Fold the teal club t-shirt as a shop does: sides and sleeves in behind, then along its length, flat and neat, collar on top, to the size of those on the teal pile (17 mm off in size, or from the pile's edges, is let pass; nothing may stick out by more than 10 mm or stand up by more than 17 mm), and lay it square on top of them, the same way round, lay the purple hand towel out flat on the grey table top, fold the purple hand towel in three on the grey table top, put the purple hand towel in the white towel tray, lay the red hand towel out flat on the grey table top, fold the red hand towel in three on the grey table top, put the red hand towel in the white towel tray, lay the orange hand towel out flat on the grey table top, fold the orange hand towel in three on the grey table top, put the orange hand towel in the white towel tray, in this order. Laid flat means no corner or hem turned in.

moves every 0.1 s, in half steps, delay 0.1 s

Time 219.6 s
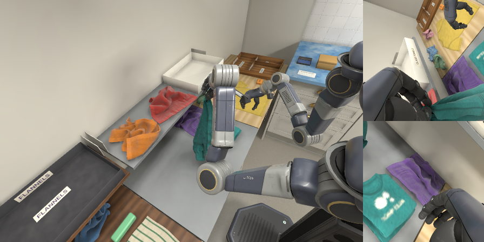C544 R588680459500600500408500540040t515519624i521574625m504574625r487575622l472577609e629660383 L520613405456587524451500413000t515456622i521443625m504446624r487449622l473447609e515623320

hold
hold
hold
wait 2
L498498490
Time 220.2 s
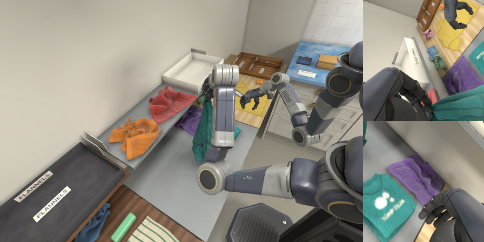C544 R588680459500600500408500540040t515519624i521574625m504574625r487575622l472577609e629660383 L520613405456587524451500413000t515456622i521443625m504446624r487449622l473447609e515623320

L474498456
L450498420e486518438
L440498406e486518428
L442498406
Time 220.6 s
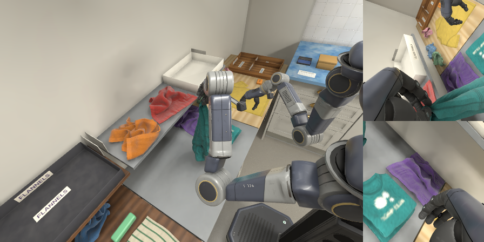C544 R588680459500600500408500540040t515519624i521574625m504574625r487575622l472577609e629660383 L511613391456586525451500413000t515456622i521443625m504446624r487449622l473447609e513626309

L446500412
L448500420
L450498424
L454498426
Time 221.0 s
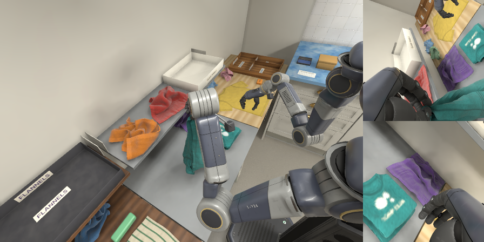C544 R588680459500600500408500540040t515519624i521574625m504574625r487575622l472577609e629660383 L499613373456586525451500413000t515456622i521443625m504446624r487449622l473447609e514629297

L456498430
L458498434
L462500438e496492448
L466500444e496488444
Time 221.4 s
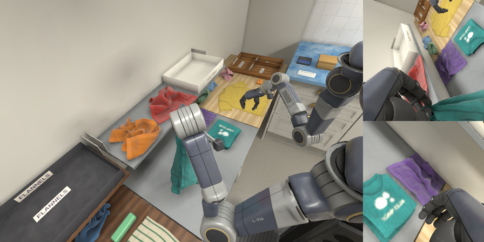C544 R588680459500600500408500540040t515519624i521574625m504574625r487575622l472577609e629660383 L489613358456586525451500413000t515456622i521443625m504446624r487449622l473447609e514630287

L468498448e498492458
L470498452e500492462
L474498458e498488460
L478498462e500490468
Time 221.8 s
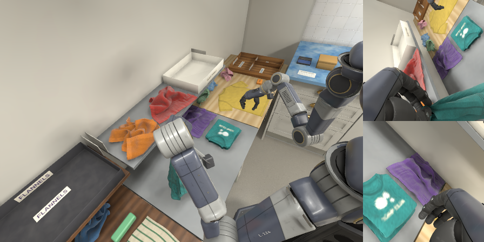C544 R588680459500600501408500540040t515519624i521574625m504574625r487575622l472577609e629660383 L482613348456586525451500413000t515456622i521443625m504446624r487449622l473447609e514628277

L482498466e502494478
L484498472e500490476
L488498478e500490474
L492498482e500490478
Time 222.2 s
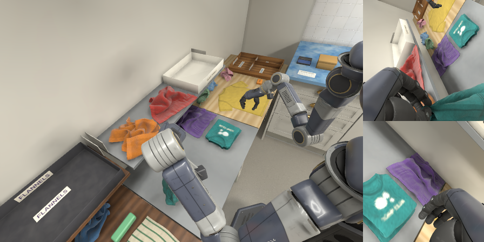C544 R588680459500600501408500540040t515519624i521574625m504574625r487575622l472577609e629660383 L478613342456587525451500413000t515456622i521443625m504446624r487449622l473447609e514626272

L494498488e500494486
L496500492
L502508498498500498500
L504516502498500494500
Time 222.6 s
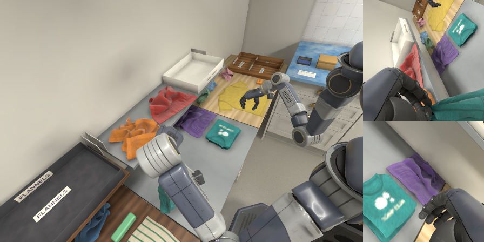C544 R588680459500600501408500540040t515519624i521574625m504574625r487575622l472577609e629660383 L477614340457587524451500413000t515456622i521443625m504446624r487449622l473447609e514626270

L506528506496500494500
L506542506496500494500
L506550506498500494500
L508554508498500494500
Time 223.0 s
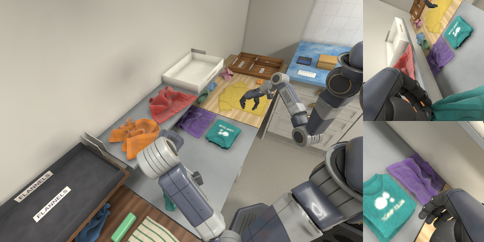C544 R588680459500600501408500540040t515519624i521574625m504574625r487575622l472577609e629660383 L478622341461590522451500413000t515456622i521443625m504446624r487449622l473447609e517630271

L508554508496500496500
L510552510496500496500
L510548512496500494500
L512546514496500494500
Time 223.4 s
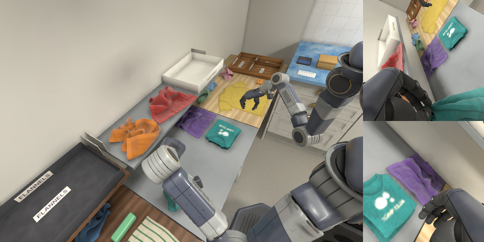C544 R588680459500600501408500540040t515519624i521574625m504574625r487575622l472577609e629660383 L479636344466592519451500413000t515456622i521443625m504446624r487449622l473447609e522636272

L514546518498500496500
L516546522498500496500
L520546524498500494500
L520546528498500496500e514514508
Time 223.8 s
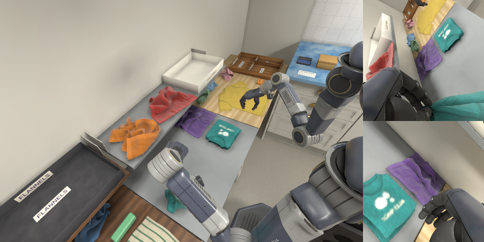C544 R588680459500600501408500540040t515519624i521574625m504574625r487575622l472577609e629660383 L482645348469593518451500413000t515456622i521443625m504446624r487449622l473447609e526640275

L522546530496500496500
L522546532496500494500
L526546534498500494500
L526546536498500496500e520520524
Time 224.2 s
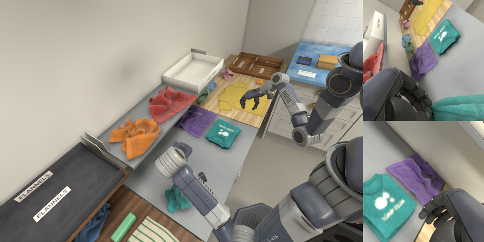C544 R588680459500600501408500540040t515519624i521574625m504574625r487575622l472577609e629660383 L487656356473595515451500413000t515456622i521443625m504446624r487449622l473447609e529643277

L526546538498500496500
L528546538498500494500
L528546538498500496500
L526546538496500496500
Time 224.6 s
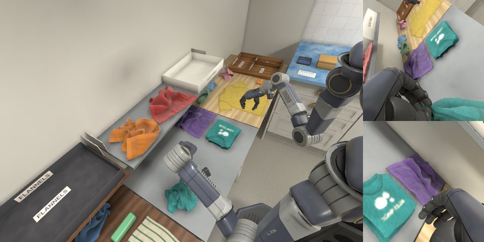C544 R588680459500600501408500540040t515519624i521574625m504574625r487575622l472577609e629659383 L493667364476596513451500413000t515456622i521443625m504446624r487449622l473447609e533647282

L528546538498500494500
L528546536498500494500
L526544536498500496500
L524542536498500496500
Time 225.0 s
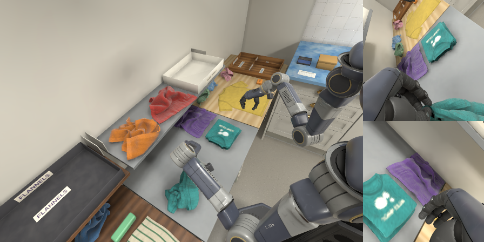C544 R588680459500600501408500540040t515519624i521574625m504574625r487575622l472577609e629659383 L498677373481598511451500413000t515456622i521443625m504446624r487449622l473447609e534648286

L524542534
L524540532500500498500
L526540532
L526542534
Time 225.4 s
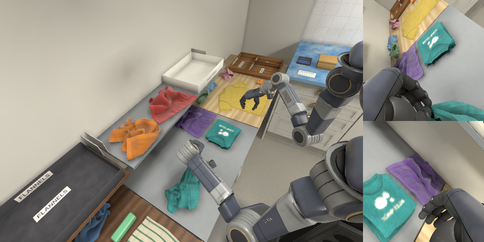C544 R588680459500600501408500540040t515519624i521574625m504574625r487575622l472577609e629659383 L504687381483598510451500413000t515456622i521443625m504446624r487449622l473447609e536649290

L526542534498500498500
L526540534
L524538534
L526540534
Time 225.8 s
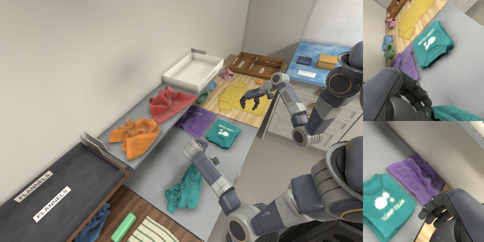C544 R588680459500600501408500540040t515519624i521574625m504574625r487575622l472577609e629659383 L509696389484598509451499413000t515456622i521443625m504446624r487449622l473447609e536650295

L526540536500500498500
L526538536
L526538536
L526538536500500500500
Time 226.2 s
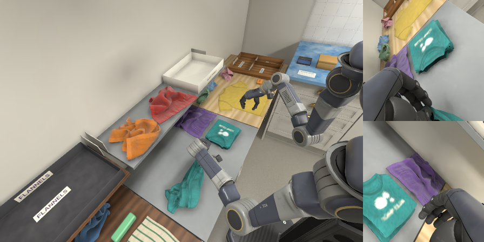C544 R588680459500600501408500540040t515519624i521574625m504574625r487575622l472577609e629659383 L514705397485599508451500413000t515456622i521443625m504446624r487449622l473447609e536649301

L526538536500500498500
L526536536
L526536536
L526536536500500498500
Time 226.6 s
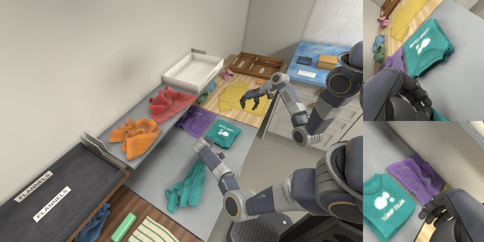C544 R588680459500600501408500540040t515519624i521574625m504574625r487575622l472577609e629659383 L520714406486599508451500413000t515456622i521443625m504446624r487449622l473447609e536647309

L528536536
L528536536
L528536538500500500500
L524532536500500498500
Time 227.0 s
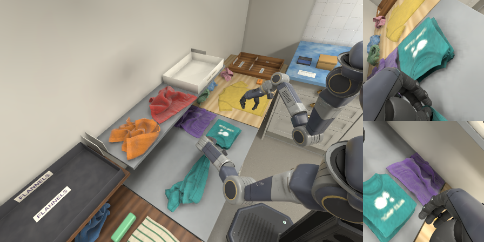C544 R588680459500600501408500540040t515519624i521574625m504574625r487575622l472577609e629659383 L526723414487599507451499413000t515456622i521443625m504446624r487449622l473447609e538644321

L516518520
hold
L502498496
hold
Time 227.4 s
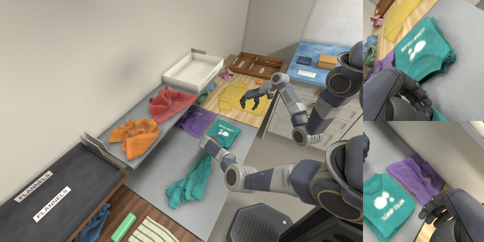C544 R588680459500600500408500540040t515519624i521574625m504574625r487575622l472577609e629659383 L528725417488599507451500413000t515456622i521443625m504446624r487449622l473447609e540642326

hold
hold
hold
hold
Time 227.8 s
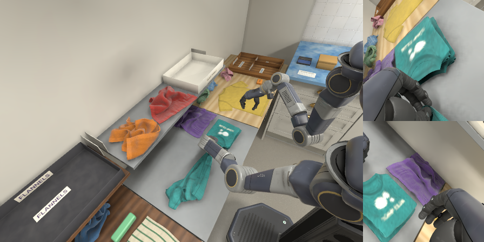C544 R588680459500600500408500540040t515519624i521574625m504574625r487575622l472577609e629659383 L528725417488599507451500413000t515456622i521443625m504446624r487449622l473447609e540642326

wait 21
Lt501492497
Lt501497499i499506498m501500500r500498500l500498500
Lt500508502i500498500m500494501r500492499l500491500
Lt500513503i500494501m500491502r500489500l500492500
Lt500513502i500493500r500492500l500493500
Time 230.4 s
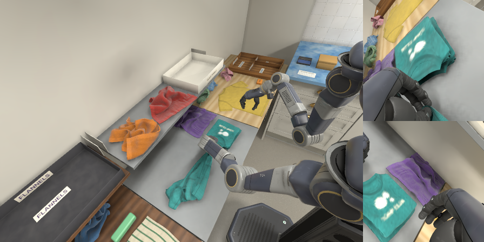C544 R588680459500600500408500540040t515519624i521574625m504574625r487575622l472577609e629659383 L528725417488599507451500413002t515460623i521443625m504443624r487444621l473441609e540642326

Li500495500r500495500l500495500
Lt500503500m500499500
hold
Lt500504500i500496500m500495499r500495500l500495500
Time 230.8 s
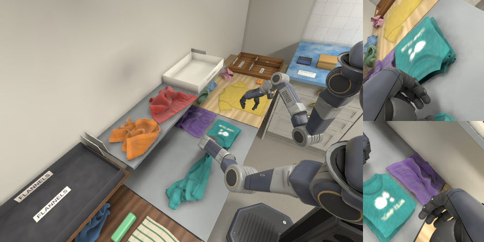C544 R588680459500600500408500540040t515519624i521574625m504574625r487575622l472577609e629659383 L528725417488599507451500413018t515470624i521437625m504437625r487437621l473435609e540642326

Lm500495500l500495500
hold
hold
Lt500505500i500495500m500496500r500495500l500495500
Lm500496500
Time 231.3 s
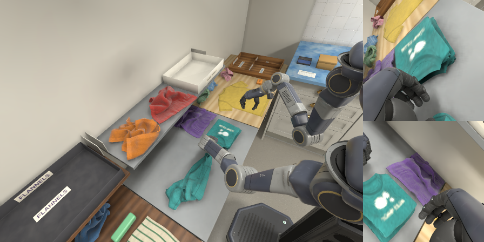C544 R588680459500600500408500540040t515519624i521574625m504574625r487575622l472577609e629659383 L528725417488599507451500413028t515475624i521432625m504431625r487431621l472429609e540642326

hold
hold
L502496498
L502488500
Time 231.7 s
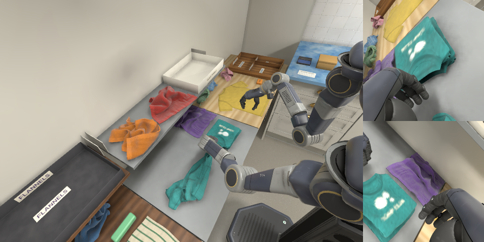C544 R588680459500600500408500540040t515519624i521574625m504574625r487575622l472577609e629659383 L528725417488599507451500413035t515478624i521428625m504428625r487428622l472426609e540642326

L504476502
L506464502
L506456504e482496486
L504452504
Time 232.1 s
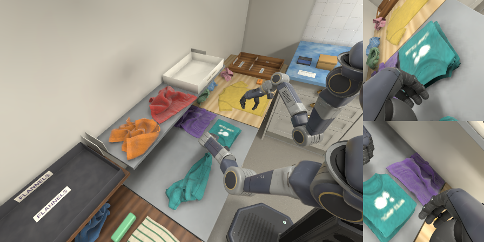C544 R588680459500600500408500540040t515519624i521574625m504574625r487575622l472577609e629659383 L529717419488599507451500413035t515478624i521428625m504428625r487428622l472426609e537642323

R500498496500498500500 L502452502500496500500
R500498496500496500500 L502456498500488498500
R500496496500494500500 L500458494500482498500
R498494492500492500500 L498460488500480498500
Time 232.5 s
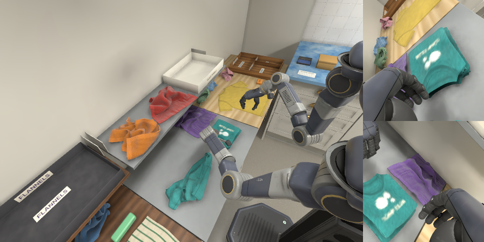C544 R588680459500600500407500537040t515519624i521574625m504574625r487575622l472577609e629659383 L529708419488599506458500409035t515478624i521428625m504428625r487428622l472426609e535643319

R498492490500492500500 L496460484500480496500
R496488488500492500500 L494458480500478496500
R494488486500492500500 L492460476500478496500
R494488482500492500500 L490460472500480496500
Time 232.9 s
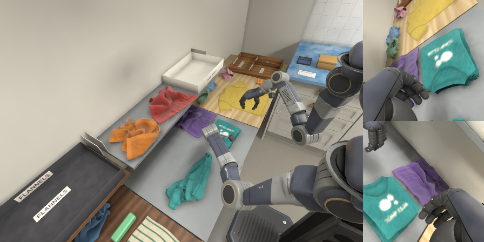C544 R587678457500600500405500532040t515519624i521574625m504574625r487575622l472577609e629659384 L528700415490599504473502404035t515478624i521428625m504428625r487428622l472426609e535646312

R492486480500492500500 L490458468500480498500
R492482478500492500500 L488458464500478498500
R490480476500492500500 L486460460500478496500
R490480474500494500500 L484458456500480496500
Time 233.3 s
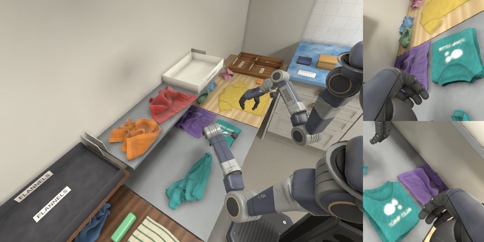C544 R584674452500600500403500525040t515519624i521574625m504574625r487575622l472577609e629659384 L524690407492600503491502400035t515478624i521428625m504428625r487428622l472426609e538649305

R488480472500494500500 L484458452498480498500
R488478472500492500500 L482458448498480498500e510510470
R488476470500492500500 L480458446500480496500e510510468
R486474468500492500500 L478458442500480496500
